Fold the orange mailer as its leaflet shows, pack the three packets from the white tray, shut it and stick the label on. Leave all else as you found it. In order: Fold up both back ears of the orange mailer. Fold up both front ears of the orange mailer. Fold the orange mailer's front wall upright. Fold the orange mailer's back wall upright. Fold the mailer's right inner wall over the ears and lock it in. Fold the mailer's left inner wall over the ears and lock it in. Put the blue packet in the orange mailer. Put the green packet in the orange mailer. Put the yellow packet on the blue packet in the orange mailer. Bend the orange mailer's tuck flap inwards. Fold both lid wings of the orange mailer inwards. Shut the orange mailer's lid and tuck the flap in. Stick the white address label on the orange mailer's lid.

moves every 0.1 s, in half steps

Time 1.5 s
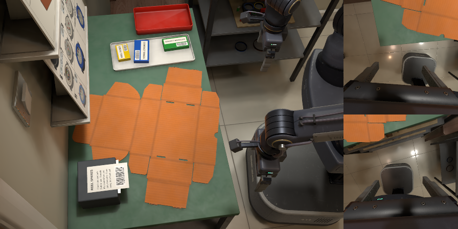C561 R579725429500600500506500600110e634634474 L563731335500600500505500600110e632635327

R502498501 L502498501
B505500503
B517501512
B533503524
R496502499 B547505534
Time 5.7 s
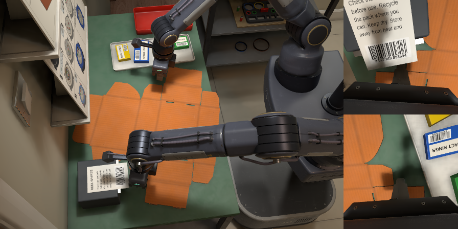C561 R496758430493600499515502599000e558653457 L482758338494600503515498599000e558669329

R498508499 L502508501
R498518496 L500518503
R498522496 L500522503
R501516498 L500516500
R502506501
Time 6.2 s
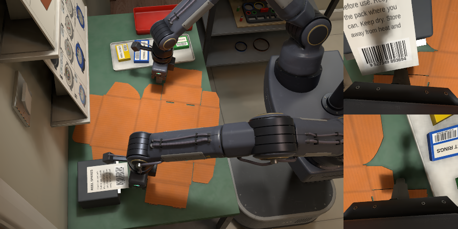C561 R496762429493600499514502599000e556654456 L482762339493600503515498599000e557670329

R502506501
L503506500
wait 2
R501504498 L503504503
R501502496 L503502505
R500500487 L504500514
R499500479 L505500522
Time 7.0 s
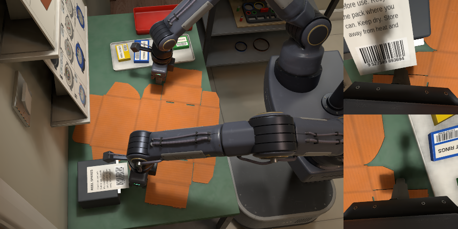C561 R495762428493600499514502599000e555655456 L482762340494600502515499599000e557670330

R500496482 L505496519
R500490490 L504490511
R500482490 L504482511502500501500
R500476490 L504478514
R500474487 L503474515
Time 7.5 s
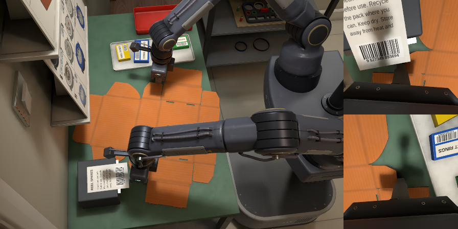C561 R495759427493600500515501599000e556654455 L483759341493600501515500599000e558668331

R500472484 L503474518
R500472482 L502474520
R501474483 L503476518
R501484496 L502484507
R504496511 L499496492
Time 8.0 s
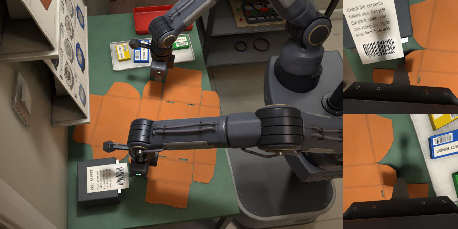C561 R495753426493600500514501599000e558652454 L483754343493600502515499599000e559666332

R505518519 L500518482
R503536518 L500534482
R501540506496500505500 L501538496505500504500
R498528496491502511500 L501528506512500507500
R499506492481502520500 L501506511523498513500
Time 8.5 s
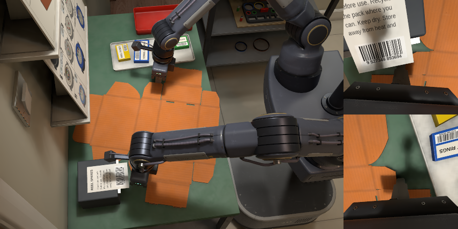C561 R495761428488599496515506599000e557653456 L482761341490599508515494599000e558669329

R498490490470504527500 L501490511534496518500
R499478486463504532500 L503478515545494521500
R498474480461506532500 L502474520548494521500
R496472473459506528500 L501472527546494517500
R495474468462506521500 L502474535542494511500
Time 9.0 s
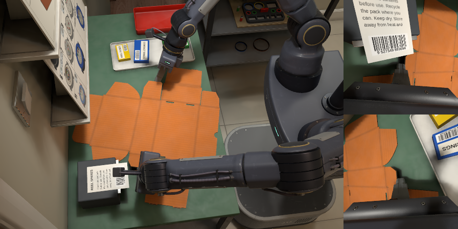C561 R494755424462587467514541590000e564650471 L482755344474587542513460591000e566668312

R497482459473504511500 L509484543530498504500
R502492460483502505500 L514494537517500501500
R504498460 L514498537
R499500463 L511500537
R498500462 L507502539
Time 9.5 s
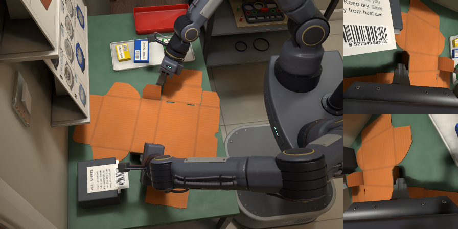C561 R493754414459581459513550586000e563652473 L485754354473581551513450586000e568669308

R496504463 L507504539
R496506463 L506504536
R496506463 L506506536
R496506463 L507506539
R498506465 L507506539
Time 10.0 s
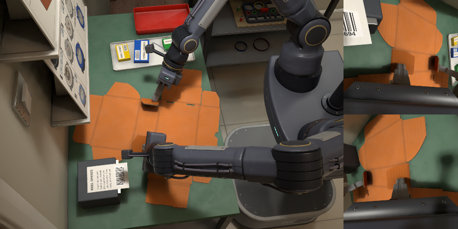C561 R492755406459581459513550586000e560652464 L486756362473582551513450586000e566668312

R498510467 L506510533
R498512470 L506514531
R499510479 L505510519
R501500496502500501500 L502500504
R505478525508500499500 L497478475492500501500
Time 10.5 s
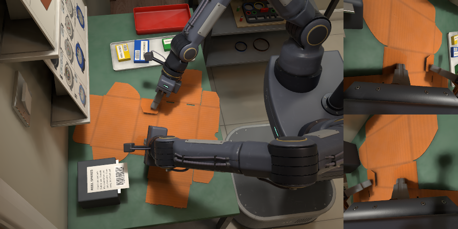C561 R491758400459582459513550586000e557653458 L487758368473582551513450586000e565668314

R508460550519498495500 L495460449480500502500
R510460567530496486500e533470501 L493458435467504496500
R515472574537492476500 L495472427457506486500
R535490578536490465500 L515490422456508475500
R562500569530490460500 L541500418461508468500
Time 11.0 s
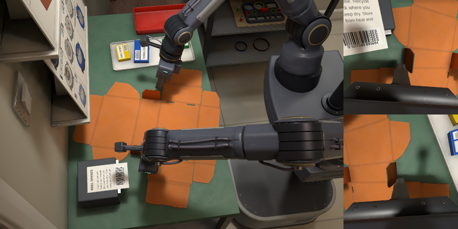C561 R495751415475594479514525596000e564647459 L486751352482594528514474596000e566661322

R584504556524494468500 L566504425469506475500
R593504535518498481500 L581504442476504485500
R600506520513500490500 L591506455484502495500
R602508514512500495500 L596506462487500497500
R598508510513500497500 L593508465489500501500e557460484
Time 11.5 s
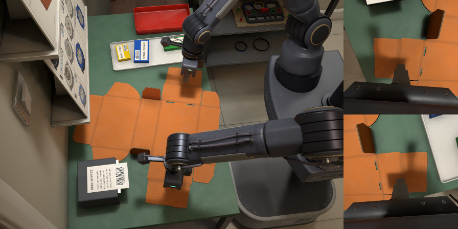C561 R521753424492599494515507599000e573641459 L508753336494600508514493599000e575652322

R596510509511500499500 L591510468489500501500
R590524504507500498500 L587524476
R579536498504500498500 L578536484496500499500
R548528498 L548528492
R521512499 L520512498
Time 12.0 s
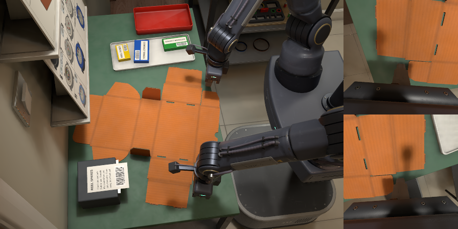C561 R539759424493600499515502599000e579637455 L525759331493600503515498599000e585646320

hold
L502498501
R501500498 L503498503
R501510493 L505508507
R501520486 L507520514
R501516483 L508518519
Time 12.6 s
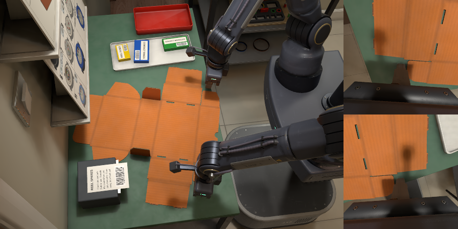C561 R539761423493600499515502599000e577638453 L526761332493600503515498599000e584646320

R501504483 L506506521
R500496484 L503496518
R499490492 L502490510
R499482492499498502500 L502482510
R499476489 L503478513
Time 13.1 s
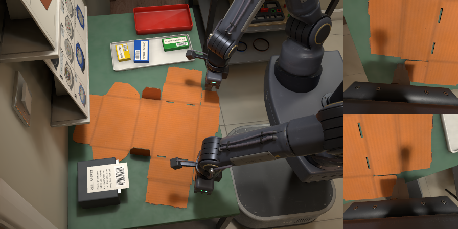C561 R539760421493600500515501599000e577638452 L526760334493600502514499599000e584645322

R499474486 L503476515
R499474486 L503476515
R498474483 L503476518
R498476483 L503476518
R500484497 L502484507
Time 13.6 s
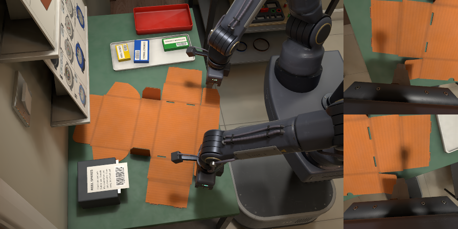C561 R539754419493600501514500599000e581636454 L527754336493600502515499599000e588643322

R501496511 L500496490
R504518521 L498518480
R505534517 L498536483
R502538507496500499500 L501540496503500500500
R499528494489500501500 L502528507508500499500
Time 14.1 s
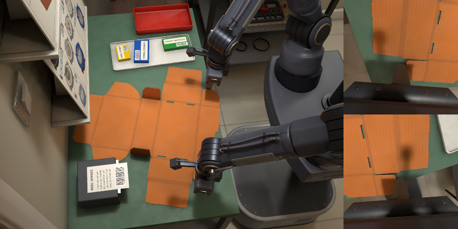C561 R539758422493600499514502599000e578638454 L526758333494600503515498599000e585646321

R500512490477500502500 L503510513521500499500
R502496488468500505500 L504494511534500497500
R499482486459500506500 L503482515541500494500
R498474480457500506500 L504476521543500494500
R496472473458500507500 L504476529542500496500
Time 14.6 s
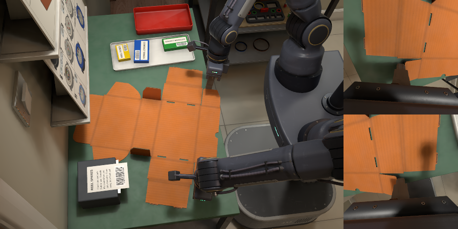C561 R539758419489595472514530594000e579640469 L526758336497595530514470595000e586650310

R495474465461500507500 L505476538539500496500
R496480458471500504500 L507484545529500496500
R496488461482500503500 L507488539518500497500
R498492462 L510492539
R499498463 L508498538
